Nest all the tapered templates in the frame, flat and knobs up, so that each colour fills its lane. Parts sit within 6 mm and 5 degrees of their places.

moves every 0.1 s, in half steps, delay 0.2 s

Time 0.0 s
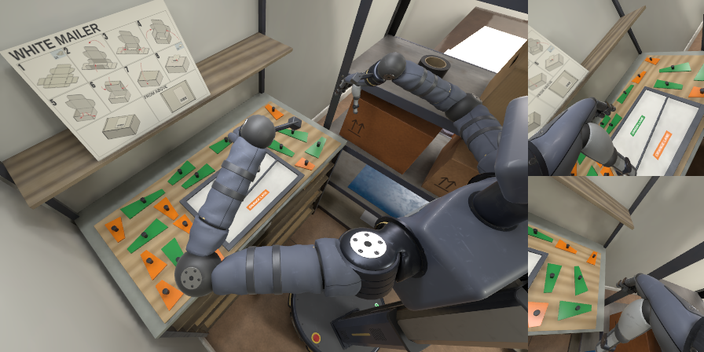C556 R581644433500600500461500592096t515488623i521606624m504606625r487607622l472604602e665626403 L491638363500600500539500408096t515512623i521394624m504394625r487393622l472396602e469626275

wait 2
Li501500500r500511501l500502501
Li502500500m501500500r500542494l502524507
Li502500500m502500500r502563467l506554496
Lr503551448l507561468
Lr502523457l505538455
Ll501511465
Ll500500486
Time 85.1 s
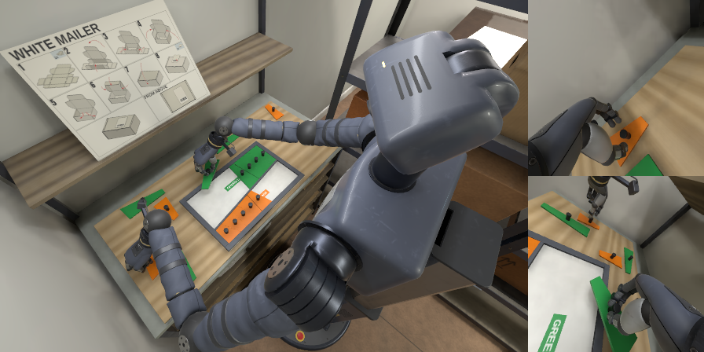C556 R448699388500600501420500441007t515535624i523555625m506557625r490541557l479540552e544655403 L403707303500600500580500560035t515478624i524428626m506428626r491460566l479461560e465666249

R561500482499428498500
R560506483499430498500r500501499l500501499
R553514483499436498500
R538524486499454498500
R523530491499472498500r499501499
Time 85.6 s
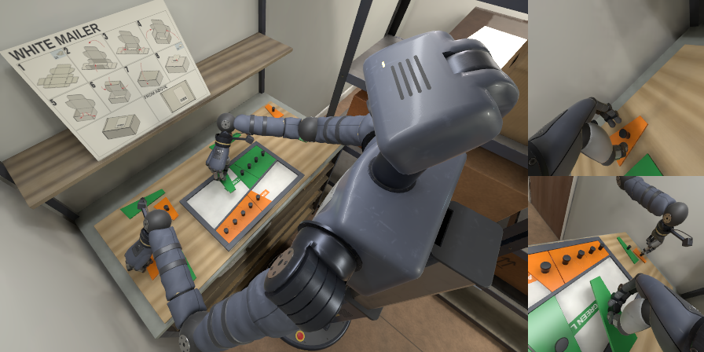C556 R463700384500600500468500405007t515535624i523555625m506557625r490542556l478541551e545654405 L403707303500600500580500560035t515478624i524428626m506428626r491460566l479461560e465666249

R511526496499486498500
R504516500
R501508502
R500502500
hold
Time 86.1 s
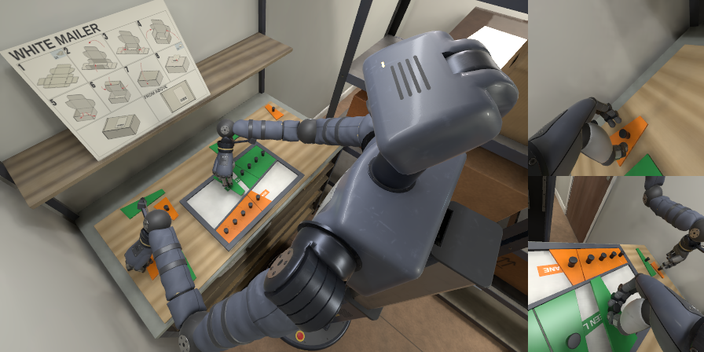C556 R467706382500600500486500401007t515535624i523555625m506557625r490543556l478542551e544655403 L403707303500600500580500560035t515478624i524428626m506428626r491460566l479461560e465666249

hold
R499504498501504502500 L500512500t500495500i500506500m500505500
R499510498501508502500 L499522498
R500516500 L500526500i500506500m500505500
R500518500499502503500 L500522500t500496500i500506500m500506500
R503516501 L502516499i500506500m500505500
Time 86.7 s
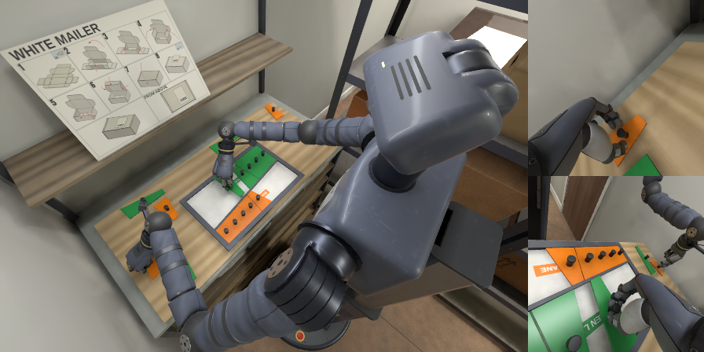C556 R467708382500600500482500402007t515535624i523555625m506557625r490543556l478542551e545656403 L403711302500600500580500560026t515474624i524434626m506433626r491460566l479461560e466667249

R507510508 L500510500t500496500i500506500m500506500
R514504520 Lt499496500i500506500m500506500
R521502527 Lt499496500m500506500
R523500526 Lt500496500
R519500521 Lt500496500
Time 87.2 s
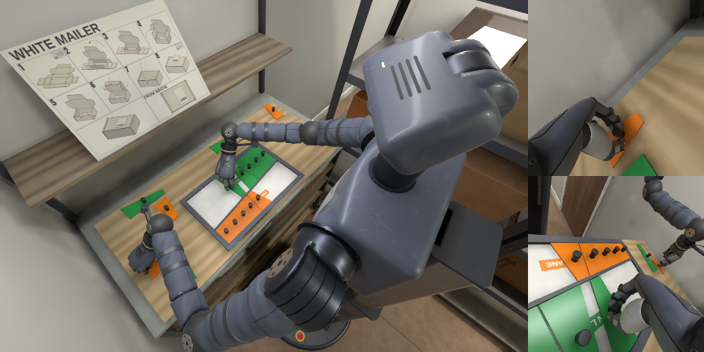C556 R469711386499600500482499402007t515535624i523555625m506557625r490543556l478542551e548657404 L403713302500600500580500560011t515468624i524442626m506442626r491460566l479461560e467667249

R512502512 Lt500497499i500504499m500502499
R502504503 Lt501493498i499506498m500505498r499500498l500500498
R500502500 Lt501488496i498509497m500507497r500500497
Lt502486496m499506497l500500497
Lt502485495i498508497m499507497r500500497
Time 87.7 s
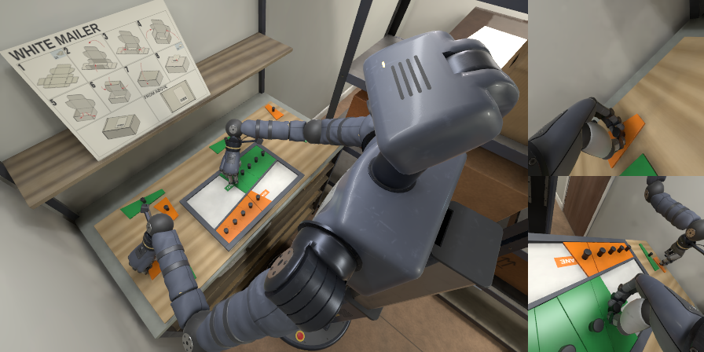C556 R472712388499600500482499402007t515535624i523555625m506557625r490543556l478542551e551657406 L403713302500600500580500560008t515467624i524444626m506444625r490460565l479460559e467667249

Lr500500497l501499498
Rt501509497i499496498m499495498 L503496501t502487496m500506497l501499498
Rt500503499i500499499m500498499 L502484499r500500497l501499498
Rt500499500i500501500m500501500 L500468500
R500498500t500498500i500502500m501502500 L499448503i499508497m500505498r500499497l500500498e483484494
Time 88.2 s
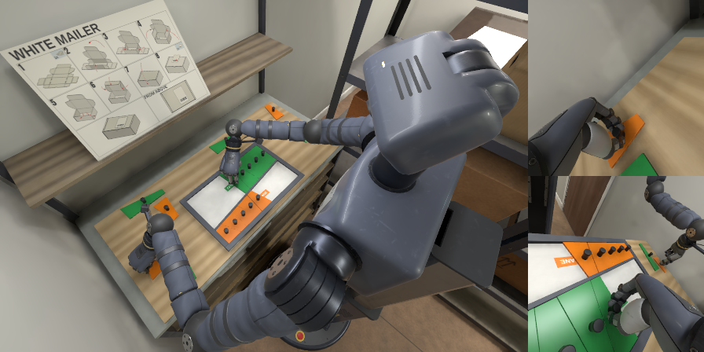C556 R472712388499600500482499402008t515534624i524556625m506557625r490543556l478542551e551657406 L403712302500600500580500560006t515466624i523444626m506445625r490460560l479459555e467667249

R500496500t500497500i500503500m500504500 L505438504500504500500
R500486500t500496500i500504500m500504500 L520450514500516500500t501488496l500500498
R501474502t500489500i500514500m500513500r500499504l501499504e501488513 L537472527500532500500t501489497i498507498r499499498
R501456502t500491500l500499503 L557490541499548498500
R506446506r500498507l501498506 L572496555500562500500t501490497m500505498r499499499l500499499
